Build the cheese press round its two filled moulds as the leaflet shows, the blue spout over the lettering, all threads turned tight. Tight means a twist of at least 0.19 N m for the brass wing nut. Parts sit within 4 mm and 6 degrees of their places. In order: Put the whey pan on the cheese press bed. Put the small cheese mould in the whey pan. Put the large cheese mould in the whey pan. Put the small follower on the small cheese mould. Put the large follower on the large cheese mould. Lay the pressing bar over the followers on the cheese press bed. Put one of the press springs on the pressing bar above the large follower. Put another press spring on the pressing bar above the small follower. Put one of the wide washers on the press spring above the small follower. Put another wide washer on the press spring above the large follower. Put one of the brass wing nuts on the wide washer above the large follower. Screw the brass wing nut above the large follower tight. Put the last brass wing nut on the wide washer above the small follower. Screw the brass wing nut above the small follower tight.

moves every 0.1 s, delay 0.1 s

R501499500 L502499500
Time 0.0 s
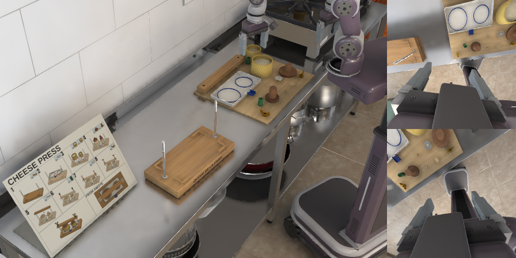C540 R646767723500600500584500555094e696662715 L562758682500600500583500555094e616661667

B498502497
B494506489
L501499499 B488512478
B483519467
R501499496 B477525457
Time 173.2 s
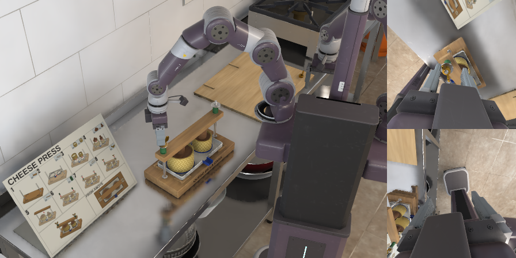C540 R620767629500600500596500472094e646662587 L472784578501600499483501599050e521676583

L510500493500498500488
L518502493
L517505496500500501487
L510506498
L503505500
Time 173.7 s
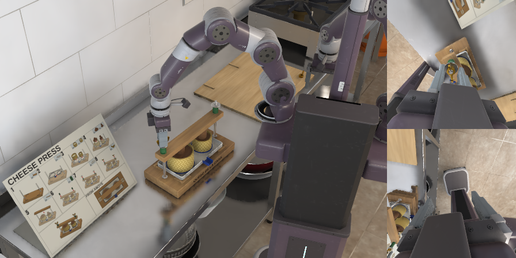C540 R620767629500600500596500472094e646662586 L477786575500600500479500598032e521676581

hold
L501501500
hold
hold
L501498500500500500468
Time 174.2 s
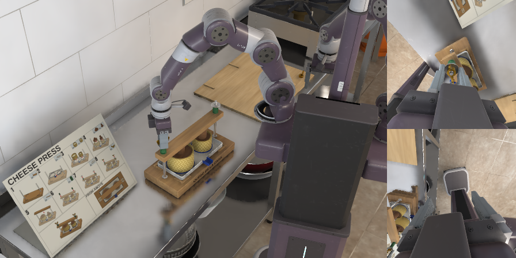C540 R620767630500600500596500472094e646662586 L477788576500600500479500598032e521676581

hold
hold
hold
L501500500500503500500
L501500500500520500500
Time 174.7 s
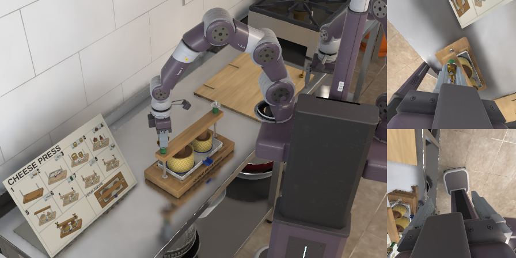C540 R620767630500600500596500472094e646662587 L477787576501600500480500598019e521676581

L501500500500537500500
L501500500500543500500
L501500500500541500500
L501500500500537500500
L501500500500532500500
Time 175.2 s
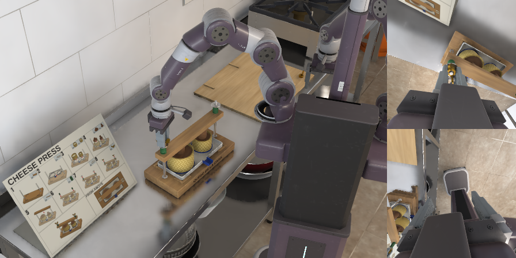C540 R620767630500600500596500472094e646662587 L477787576501600500550500587019e521676581

L501500500500526500500
L501500500500520500500
L501500500500517500500
L501500500500515500500
L501500500500511500500
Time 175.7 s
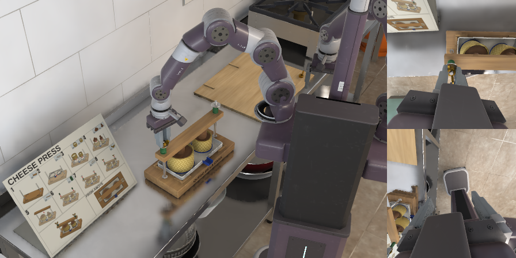C540 R620767630500600500596500472094e646662587 L477787576501600500579500562019e521676581

L501499500500507500500
L501499500500505500500
L501499500500505500500
L501499500500505500500
L501499500500505500500
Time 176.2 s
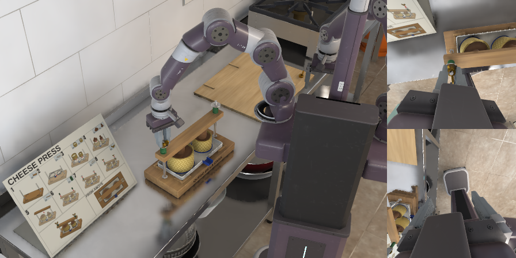C540 R620767630500600500596500472094e646662587 L477787576501600500584500554019e521676581

L501499500500499500500
hold
hold
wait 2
L501499500500500500523
hold
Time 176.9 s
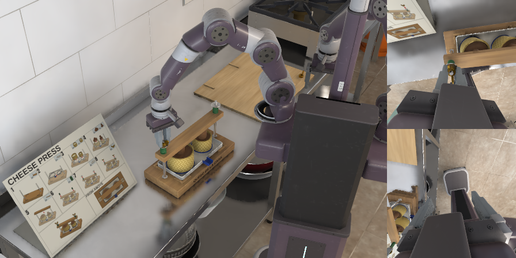C540 R620767630500600500596500472094e646662587 L477787576501600500584499554019e521676581

hold
hold
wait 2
L502483500
L505468504
L518466518500503500500
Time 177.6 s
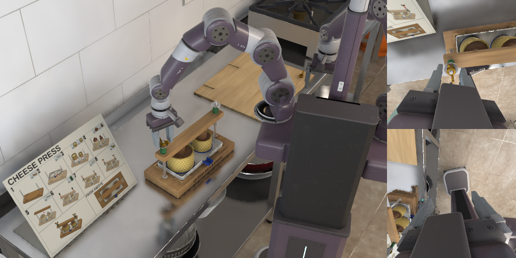C540 R619767630500600500596500472094e646662587 L477783576501600500584500554042e525673582

L532473534500506500500
L541484543500507500500
L544493547500507500500
L545498548501508499500
L546500548501508499500
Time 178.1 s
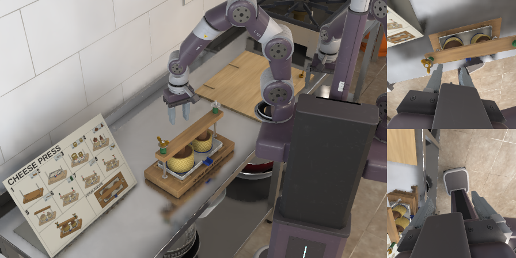C540 R620767630500600500596500472094e646662587 L495773596500600499589501545042e542663592

L546500548501508499500
L546500547501508499500
L546502547501508499500
L546504548501508499500e514498517
L546507548501508499500e508499521
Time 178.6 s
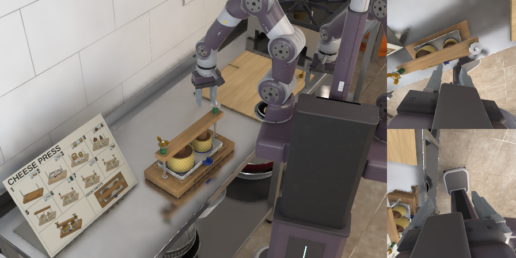C540 R620767630500600500596500472094e646662587 L518774621499600498595501531042e554661600

L546510547502508499500
L545513546502508499500
L545515546501509499500
L545518546501509499500
L544521545502508499500
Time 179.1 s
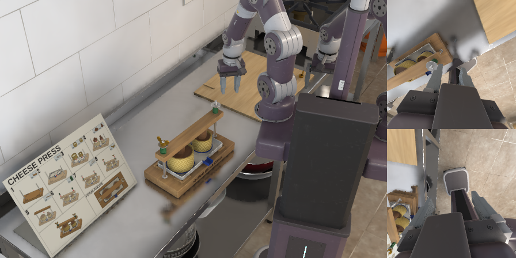C540 R620767630500600500596500472094e645661587 L541781647499600498599502516042e559665617

L543525544502508498500
L542527543501508498500
L541528542501508499500
L541529542502508499500
L541530541502508499500
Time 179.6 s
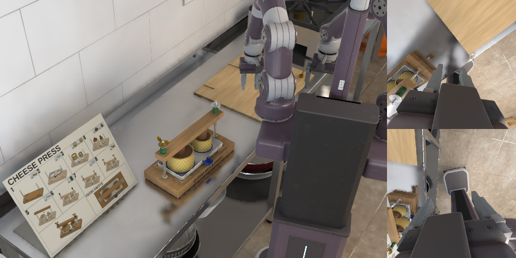C540 R620767630500600500596500472094e645661587 L561793668499600498600501503042e566676634

L541531541501508499500
L540531541501508499500
L540531542502508499500
L540530540502508499500
L539529539501508499500
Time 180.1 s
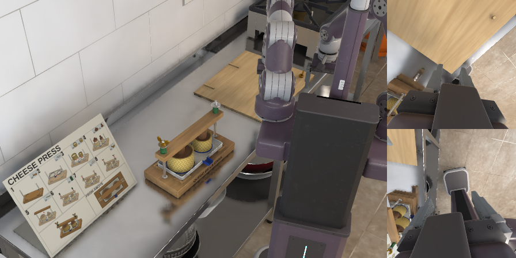C540 R620767630500600500596500472094e646661587 L584812693499600499599501487042e581700654

L532524532501506500500
L524518524502505500500
L513510513
hold
hold
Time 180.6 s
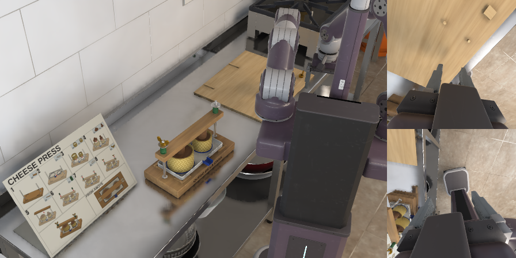C540 R620767630500600500596500472094e646661587 L596822706499600499598501479042e587714660

hold
hold
hold
L501499499 B503499500
B511496500
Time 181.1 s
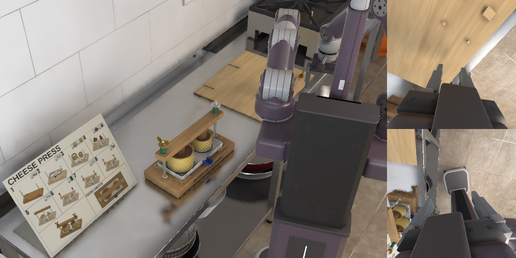C540 R620767630500600500596500472094e646661587 L596822706499600500598501479042e587714660

B523491500
B535486501
B545483501
B553480501
B557478501
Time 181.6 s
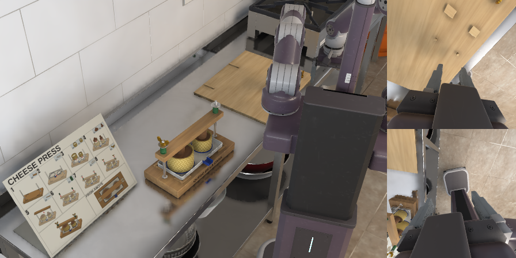C540 R631767644500600500596500472094e659661604 L607822721499600500598501479042e600714677

B557478501
B555479500
B550480500
B543483501
B533487501
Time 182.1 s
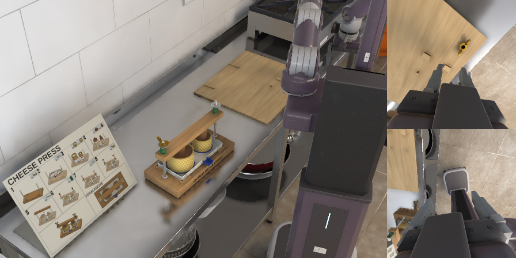C540 R650767670500600499596500472094e677661628 L626822746499600500598501479042e618713700

B522492500
B509497500
hold
hold
hold
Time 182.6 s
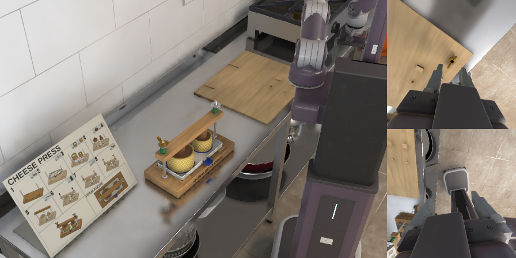C540 R655767676500600500596500473094e681661633 L630822753499600500598501479042e622713705

hold
hold
hold
hold
hold
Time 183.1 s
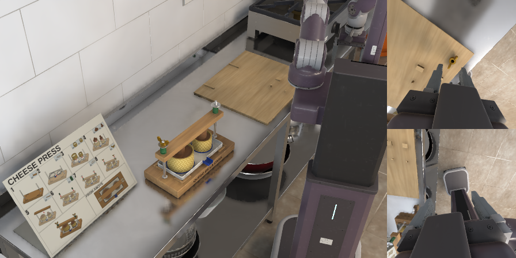C540 R655767676500600499596500473094e680661633 L630822753499600500598501479042e622714705

hold
hold
hold
hold
hold
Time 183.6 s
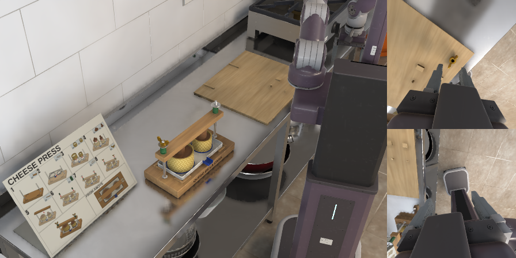C540 R654767676500600499596500473094e680661633 L630822752499600500598501479042e622714705

hold
hold
hold
L500499498
hold
hold
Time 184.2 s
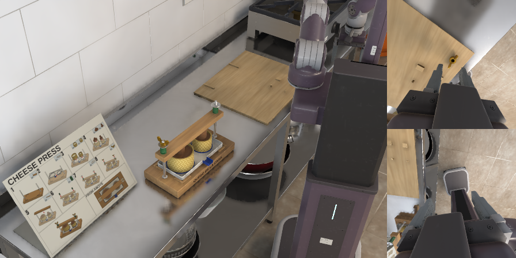C540 R654767676500600500596500473094e680661633 L630822752499600500598501479042e621713705

hold
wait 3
L502510500500501500500
L503522502
L503528502500501500500
L501527501
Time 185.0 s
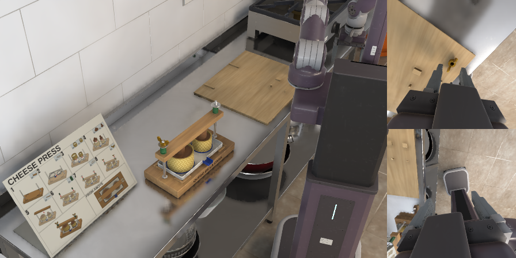C540 R654767676500600500596500473094e680661633 L631830753499600499597501478042e622721707

L500520499
L500511498
hold
hold
hold
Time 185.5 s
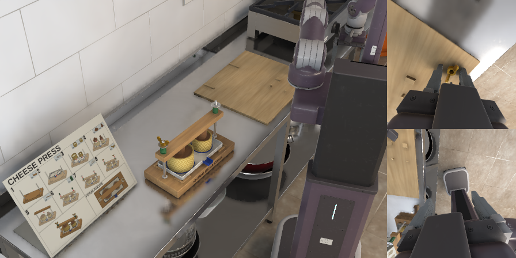C540 R654767676500600500596500473094e680661633 L631836753499600500597501478042e622726708

L500499499500500500460
L500499499500500500460
L500499499500500500478
hold
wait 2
L499486497
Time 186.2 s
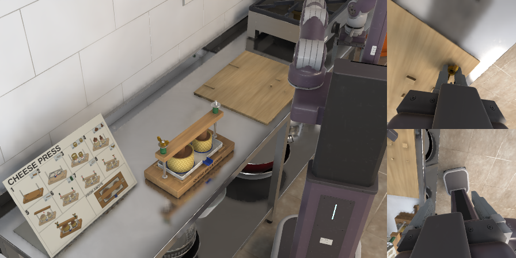C540 R654767676500600500596500473094e680661633 L631836753499600500597501478019e622726708

L496472494
L484465483500499500500
L472466470500498500500
L464471462499498500500
L461477458499497500500
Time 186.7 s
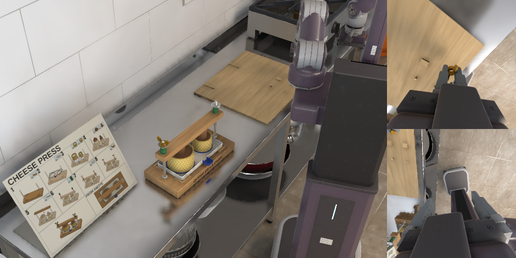C540 R654767676500600499596500473094e680661633 L620821742500600500598500480019e616706702

L460481458499497501500
L460482457499498501500
L460482457499498501500
L460481457499497501500
L459481457499497501500
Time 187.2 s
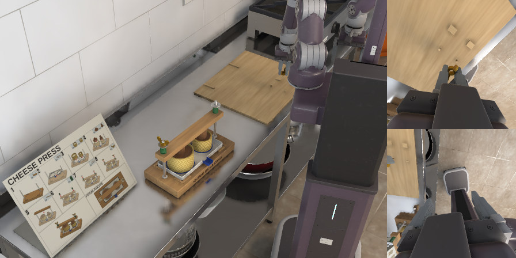C540 R654767676500600499596500473094e680661633 L599811720500600500599500484019e602690692

L459482457499497500500
L459482456
L460482457499498501500
L460482457499497501500
L460481457499497501500
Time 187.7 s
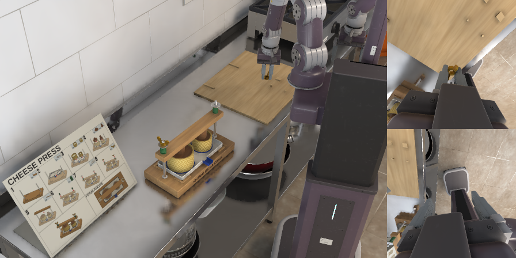C540 R654767676500600499596500473094e680661633 L579803699501600500599499489019e589680680

L460481457500497501500
L460482457499498501500
L460482457499498501500
L460482457499497501500
L459481457499497501500
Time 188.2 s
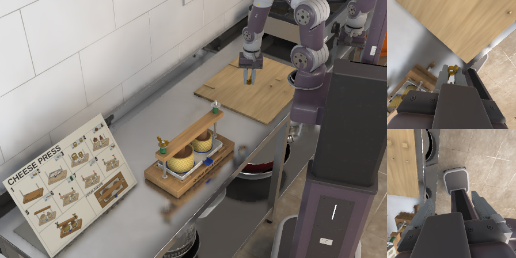C540 R654767676500600499596500473094e680661633 L556792674501600501600499494019e576670657

L459481456499497501500
L460481457
L460482457498498501500
L460482458498497501500
L462483460499497500500
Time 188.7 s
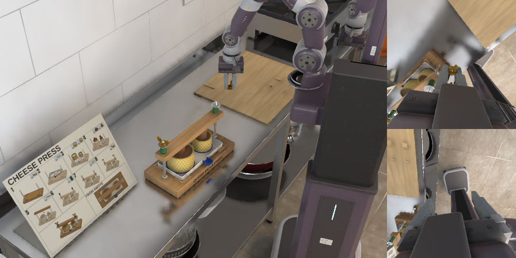C540 R654767676500600500596500473094e680661633 L534783652501600500600499499019e571667642

L470486468
L479490477499499501500
L488493486
L495496493
L498498498
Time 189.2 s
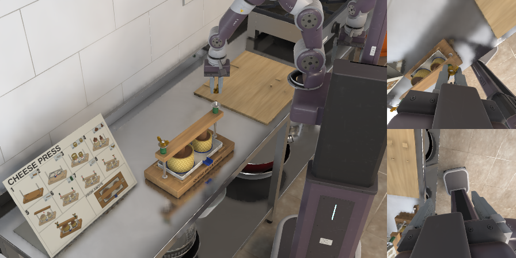C540 R654767676500600500596500473094e680661633 L524779641501600500600500501019e568667637

hold
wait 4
L502499500
hold
L502499501
hold
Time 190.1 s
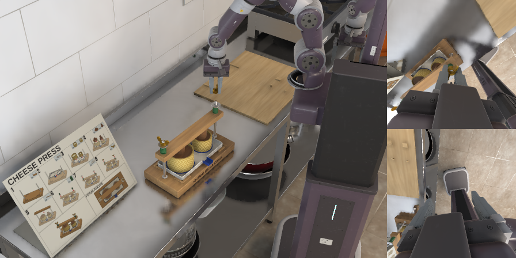C540 R654767676500600500596500473094e680661633 L524779641500600499600500501019e567667637

hold
hold
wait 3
L501501494
L501503488
L502504484
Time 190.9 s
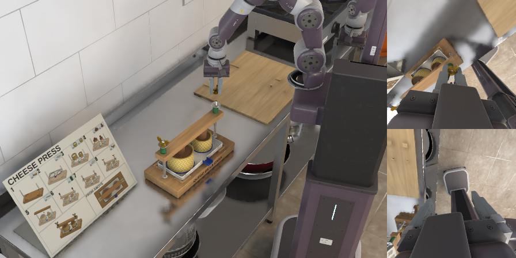C540 R654767676500600500596500473094e680661633 L524780639500600500600500501019e567667636

L502503484
L501503488
L501504492
L501504496
L501504499
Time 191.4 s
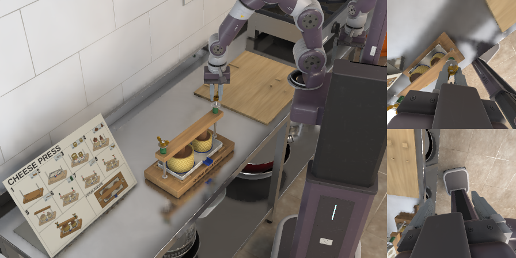C540 R654767676500600500596500473094e680661633 L524782633501600500600499501019e566669633

L501503500
L501503500
L501503500
L501503500
hold
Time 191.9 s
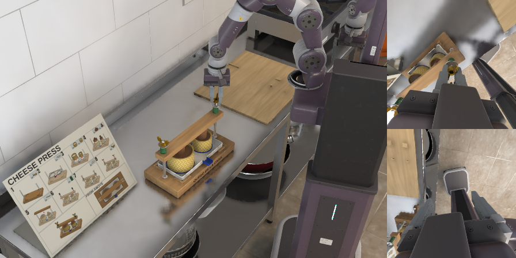C540 R654767676500600500596500473094e680661633 L524784633500600499600500501019e564670633

hold
hold
L501502499
L501504499500503500500
L501504500500519500500
L500501500500536500500
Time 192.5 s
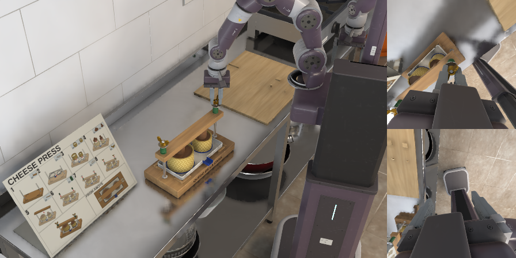C540 R654767676500600500596500473094e680661633 L524786633501600500599499489019e563670633

L500501500500545500500
L500501500500547500500
L501501500500547500500
L501501500500544500531
L502498498500528500500
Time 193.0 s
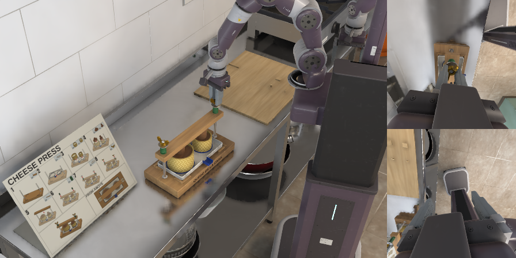C540 R654767676500600500596500473094e680661633 L524786633501600499565499424022e563671633

L503494497
L505492495
L507494495
L514496501500497500500
L522499505500494500500
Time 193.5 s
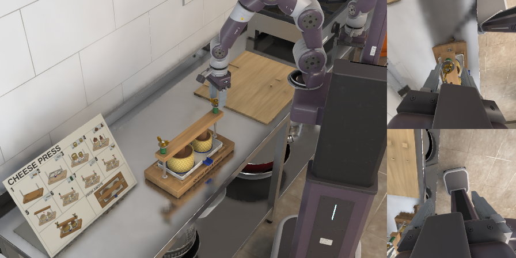C540 R654767676500600500596500473094e680661633 L528784632501600499552499415050e566668633

L525500498500492500500
L522499486500492499500
L509499478500492500500
L496499476500492500500
L487499479500492500500
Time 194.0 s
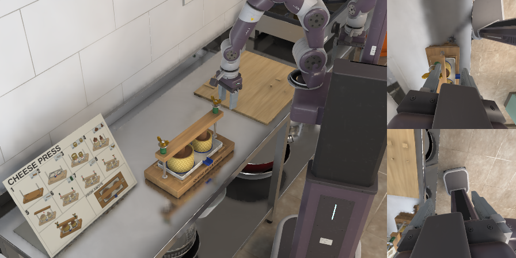C540 R654767676500600499596500473094e680661633 L535784627500600500563500422050e571666631

L482499484499492500500
L479500495499493500500
L479499507500493500500
L487499519500492500500
L498499525499492501500
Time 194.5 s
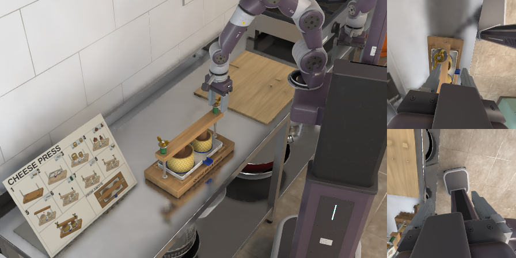C540 R654767676500600500596500473094e680661633 L525784625502600500574499433050e564670629

L508499526500492501500
L516499523501492501500
L523499516501492500500
L527499508500493500500
L524499495500493500500
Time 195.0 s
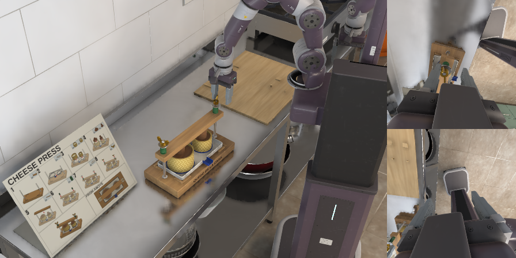C540 R654767676500600500596500473094e680661633 L531784635500600499583499444050e568668634

L518500483501493499500
L507500477501492499500
L495499478500492500500
L486499480499492500500
L481499484499492500500
